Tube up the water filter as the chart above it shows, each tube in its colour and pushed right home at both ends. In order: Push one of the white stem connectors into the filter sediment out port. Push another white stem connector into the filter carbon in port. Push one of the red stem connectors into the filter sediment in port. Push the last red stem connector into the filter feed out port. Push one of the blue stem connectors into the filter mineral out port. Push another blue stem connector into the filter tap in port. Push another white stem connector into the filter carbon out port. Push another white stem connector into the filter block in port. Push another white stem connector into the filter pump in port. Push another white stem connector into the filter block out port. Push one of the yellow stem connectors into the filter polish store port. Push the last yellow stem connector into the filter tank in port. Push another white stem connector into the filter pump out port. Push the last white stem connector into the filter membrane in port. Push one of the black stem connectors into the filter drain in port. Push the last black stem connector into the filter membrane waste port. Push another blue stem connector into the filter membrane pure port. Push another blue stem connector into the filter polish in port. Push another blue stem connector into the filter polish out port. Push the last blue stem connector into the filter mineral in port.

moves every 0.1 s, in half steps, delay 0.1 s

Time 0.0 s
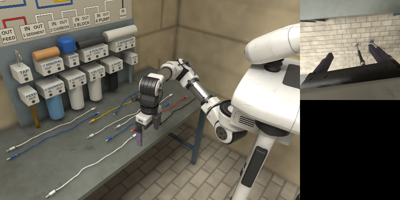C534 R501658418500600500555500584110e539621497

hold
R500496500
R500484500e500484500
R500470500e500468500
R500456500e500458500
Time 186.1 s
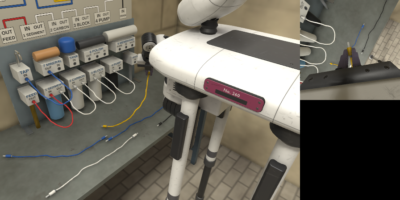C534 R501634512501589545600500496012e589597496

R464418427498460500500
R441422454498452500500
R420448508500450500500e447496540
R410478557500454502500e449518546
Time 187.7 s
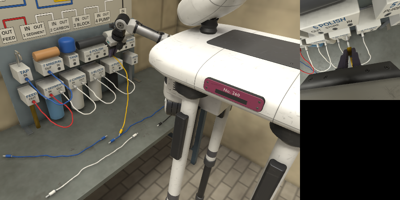C534 R445628554466589530567501574012e548609520

R486504516
hold
hold
hold
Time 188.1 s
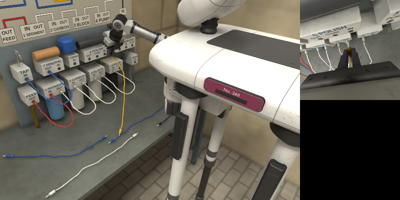C534 R442629557466589530568501574012e544610521

hold
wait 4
R490502496
R478504493
R462508489502500498500
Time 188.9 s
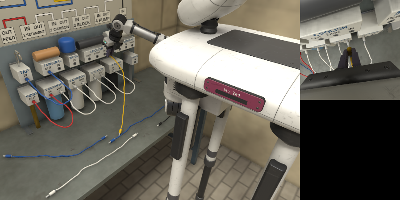C534 R441630557466589530568501574012e544611521

R454510485
R458508485
R470504491
R482506501
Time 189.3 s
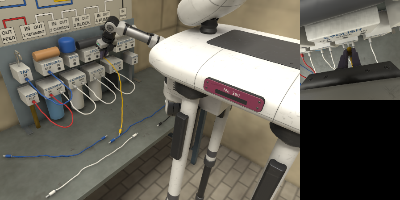C534 R432631554467589531568500574012e536610522

R486508508e490498500
R488510512
R488506512
R488504512
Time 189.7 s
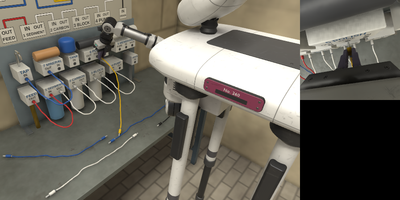C534 R429633556467589531568500574012e533610522

R488502510
R492500508
hold
hold
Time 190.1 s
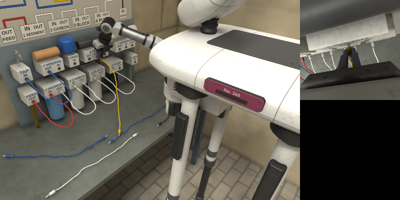C534 R427633557467589531568500574012e531611522

hold
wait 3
R492500508
R486500514
R484500515
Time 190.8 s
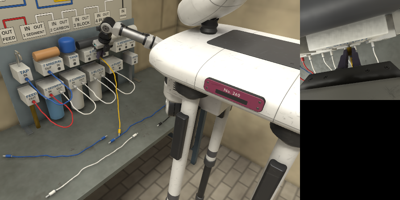C534 R427633558467589531568500574012e530611522

R482500515
R486500514
R488500512
R494500506
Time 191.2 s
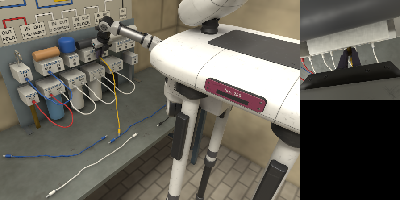C534 R426633559469590529568500574012e527610522

R498500502
R500500500504500504500
hold
hold
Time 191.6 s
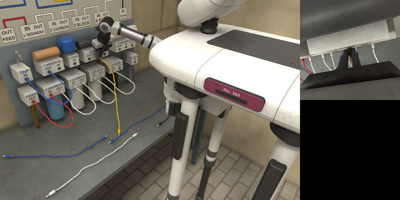C534 R426633559467589531568500574012e529611522

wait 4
R500500500500500500516
hold
hold
hold
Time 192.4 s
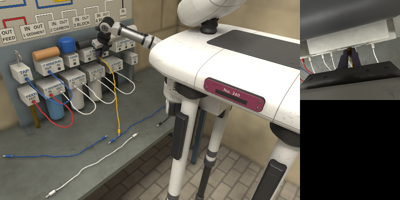C534 R426633559467589531568500574015e529611522

hold
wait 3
R504492496
R510482488500498500500e516486497
R525470473500490500500
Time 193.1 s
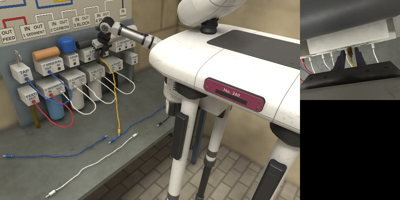C534 R426633559467589531568500574028e529611522

R539466457498478498500
R548488445496456494500
R550516436494434490500e552532502
R548534431494422490500e548540501
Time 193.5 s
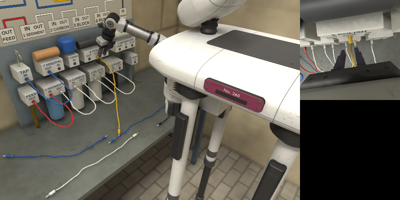C534 R435628549463590522549499587028e540612522

R548540429494418488500e538542501
R548542431496418488500e528542501
R548542431498418488500e520542501
R548542433500420488500e518534499
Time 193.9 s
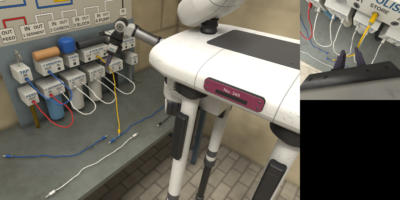C534 R444635536464593501500499600028e546618522

R548542433504420488500e514526498
R548542433506420488500e524498495
R548540433506420488500e528478493
R550542436506420490500e524482493
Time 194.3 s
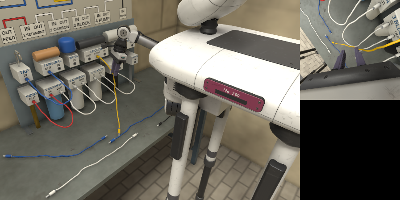C534 R454644522477596486444499583028e551623521

R550540438508420492500e528478491
R548542435510420494500e526480491
R548542435510420494500e520500495
R550542438512420496500e526490491
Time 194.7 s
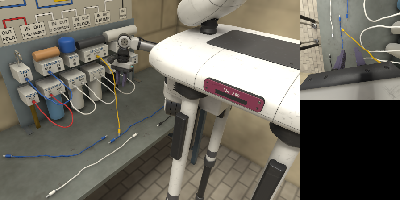C534 R464653508492598484408499538028e557618519

R548542437512420498500e528492491
R548546439512422500500e526512493
R544554443510424502500e524534495
R533570459508432502500e518540495
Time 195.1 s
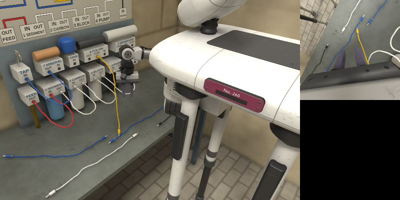C534 R475662495501600491402500480028e562619518

R521580477506446502500
R506566494504470502500
R498540504
R498518504500498500500
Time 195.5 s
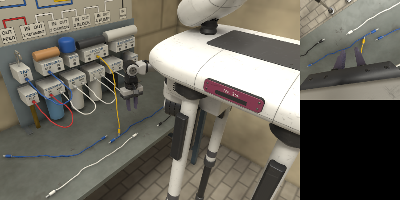C534 R480678490502600497417500444028e565629517

R498506502
hold
hold
hold
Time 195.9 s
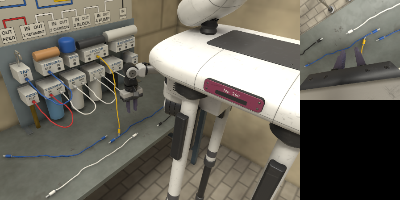C534 R479680490502600497417500444028e565629517

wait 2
R494508498500506500500
R486518494502512500500
R474534485504522502500
R463548479504532502500
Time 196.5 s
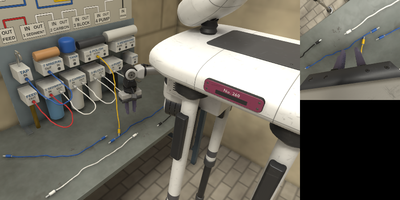C534 R477683489501600498413500451028e562631518

R455558477504538502500
R451560476504542502500
R453558477504540500500e436528512
R459554477504536500500e440526508
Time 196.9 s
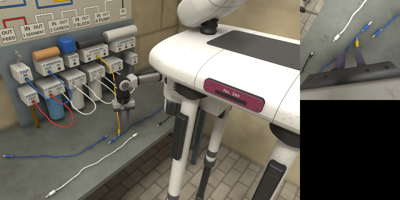C534 R468694484500600500403500475028e553636520

R471540483504528500500
R480524489502518502500
R490510496502508502500
hold
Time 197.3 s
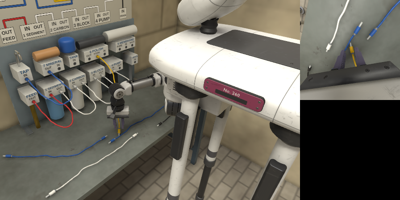C534 R462702481500600502400500493028e543641522

hold
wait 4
R500508504
R500516508
R498530514502498500500
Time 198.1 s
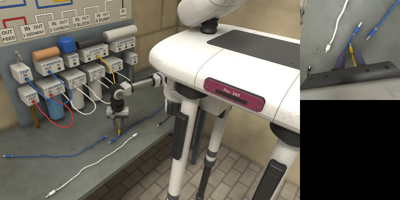C534 R462702481500600503400500493028e543641522

R497540518
R497540518502498500500
R498532514
R498522510
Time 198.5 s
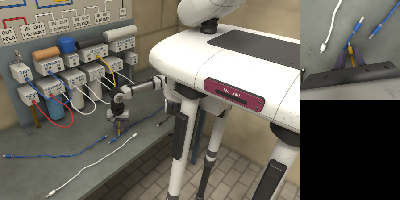C534 R461710485500600504400500491028e544645521

R500512506
hold
hold
hold
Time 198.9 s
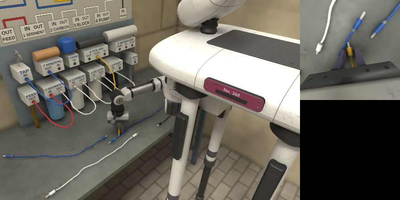C534 R461713486500600504400500491028e544645521

hold
hold
hold
hold
R500500500500500500472
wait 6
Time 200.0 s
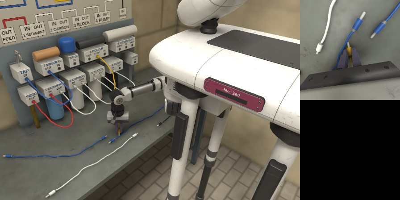C534 R461713486500600504400500491013e544645521

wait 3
R500488500
R498472502
R496446506498508500500
R490422510496520500500
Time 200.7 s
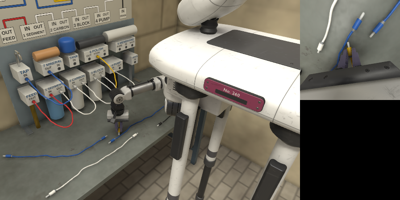C534 R461710486499600504400500491013e544644521

R479406519492538500500e492464508
R471404529488556500500e490464508
R465410535486568502500
R463416537486574506500
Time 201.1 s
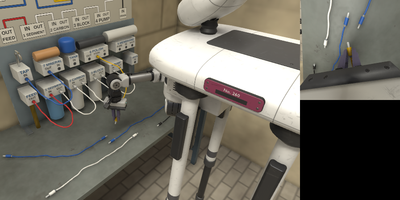C534 R456689491500600497403500524013e542636522

R461420539488576508500
R461422541488574508500e498474504
R461424539490574510500
R461422539492576512500
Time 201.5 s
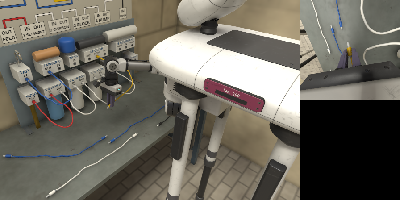C534 R448672499491599490430500571013e541631523

R461422539494576514500
R461422539494576516500e496462500
R461422541498576516500e496454500
R461422541500576516500e490446498
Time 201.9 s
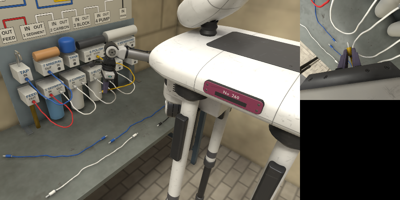C534 R441658506478597493472500596013e540626523

R461424539502576516500
R459422541502576516500
R455424547504574514500
R448432552506572512500e452432491
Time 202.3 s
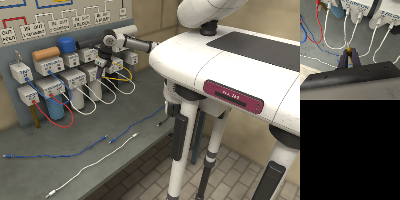C534 R432641515467594509527500596013e537615522

R440450556508560510500
R440470558508542508500
R455492547504522504500
R471504529
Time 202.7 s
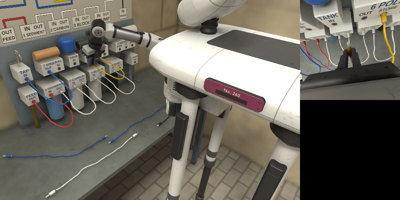C534 R419629527468590528566500575013e523604520

R486504514
R496502504
R500502500500500500500
hold
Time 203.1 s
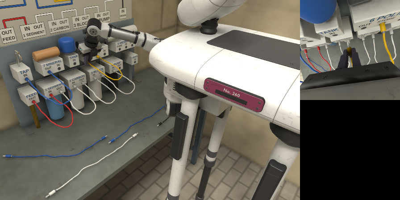C534 R416630530468590529567500574013e521604520

hold
hold
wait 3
R490502498
R480504493
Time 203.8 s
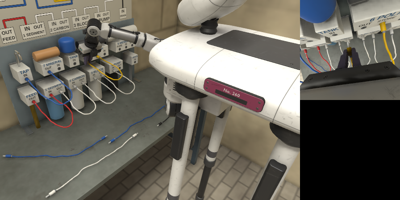C534 R416630530468590529567500574013e521604520

R464508489e468492493
R454508485502500500500
R458506485
R470506491
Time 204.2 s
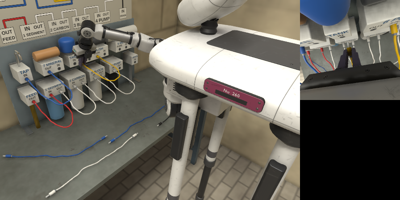C534 R407632527468590529567499574013e513604518

R480506501
R486506508
R488508512
R488508512
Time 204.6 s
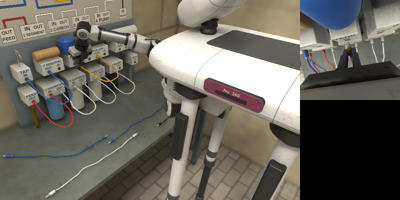C534 R404633528468590530567500574013e510604518

R488506512
R488502512
R492500508
hold
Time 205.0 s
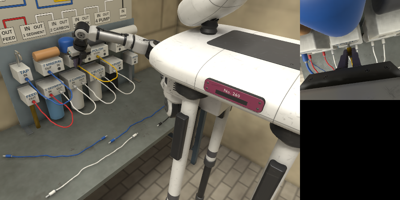C534 R402634530469590529567500574013e508605518

hold
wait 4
R492500508
R486500514
R481500517
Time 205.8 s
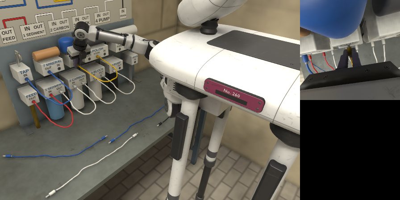C534 R401634530469590529567500574013e507605517

R479500519
hold
hold
R492500508
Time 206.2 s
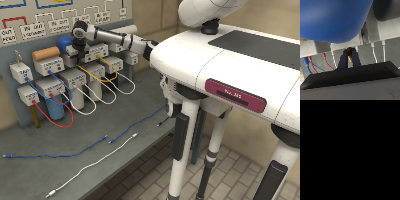C534 R400634531470591528567499574013e505606517

R498500504
R498500502e512494502
hold
hold
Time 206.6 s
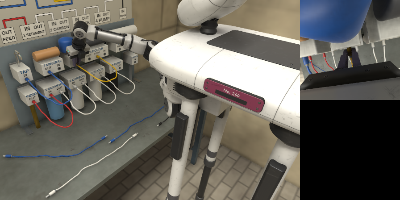C534 R400634531469591529567500574013e506605517

hold
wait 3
R494500506
R490500512
R486500514
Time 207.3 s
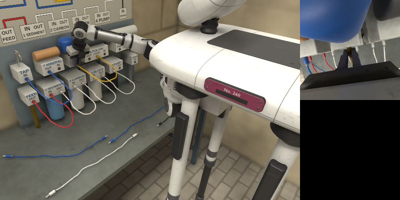C534 R400634531469591529567499574013e506605517

R483500517
R481500517
R484500515
R490500510504502506500
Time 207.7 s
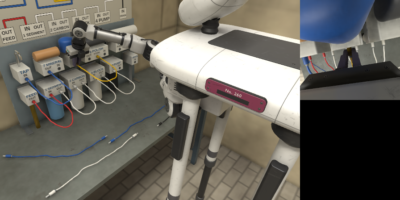C534 R400634531471591528567499574013e505605517

R498500504
R498500502
R498500502
hold
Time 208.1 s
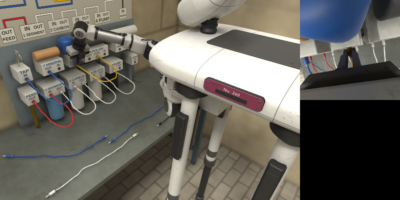C534 R400634531469590529568500574013e506605517

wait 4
R498500502502500502515
hold
hold
hold
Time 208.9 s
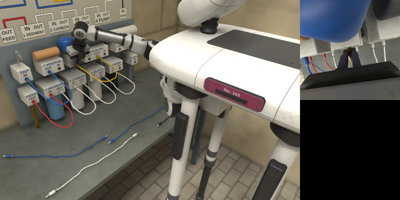C534 R400634531469590529568500574013e506605517

hold
R500500502
hold
hold
hold
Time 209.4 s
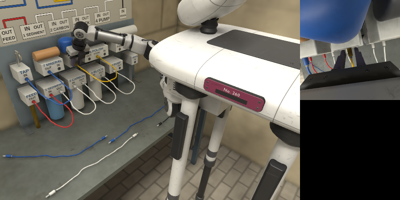C534 R400634532468590530568500574028e506605517

hold
R504492496
R512482490
R526464487
R542450491500502500500e532474501
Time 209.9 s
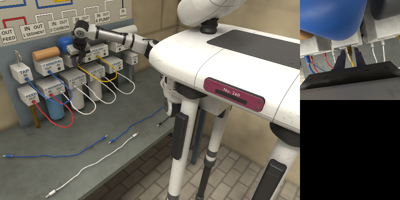C534 R402631530468590530568500573028e507604517

R563444518500508500500e550468502
R585448549500512500500e566472504
R594454567498514498500e572482504
R596458575498516498500e568484502
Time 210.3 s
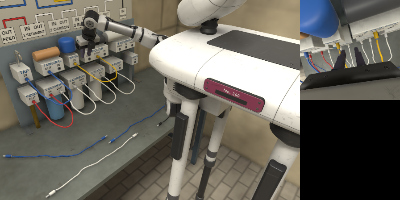C534 R417620536470590532572500569028e518599518

R594458577500516498500
R594458577502516498500
R596462573500516500500e558488496
R598466571500518500500e560486492
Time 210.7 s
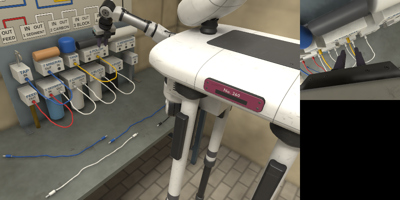C534 R439611554475590535581499559028e535596518

R606476563500524498500e562490490
R611490547500530498500e566496490
R606522509500538498500e576504488
R593552471500542496500e578512486
